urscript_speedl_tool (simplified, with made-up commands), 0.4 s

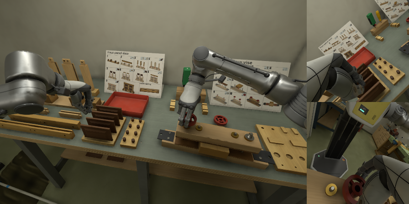R 148 436 457, 0 100 -1, -56 0 -83, 67, tips 12 9 134, 25 93 136, 7 92 136, -11 44 71. L -251 363 425, 0 100 0, -32 0 -95, 0, tips 18 -45 134, 26 -55 135, 6 -53 135, -11 -45 65. Base. Head -1 37. Camera 1416, 0 61 79, 100 0 0

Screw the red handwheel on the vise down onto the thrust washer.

right: speedl(in_tool([-0.002, 0.002, 0.002, 0.00, 0.00, 0.63]), a=5)
right: rq_move(131)
right: set_thumb([0.001, 0.017, -0.002])
right: set_index([-0.003, -0.013, 0.000])
right: set_middle([0.000, -0.010, -0.003])
right: set_ring([0.000, 0.000, -0.009])
left: speedl(in_tool([0.000, 0.000, 0.000, 0.00, 0.00, 0.00]), a=5)
left: rq_move(255)
left: set_thumb([0.000, 0.000, 0.000])
left: set_index([0.000, 0.000, 0.000])
left: set_middle([0.000, 0.000, 0.000])
left: set_ring([0.000, 0.000, 0.000])
set_base([0.000, 0.000, 0.000])
set_head([0.00, 0.00])
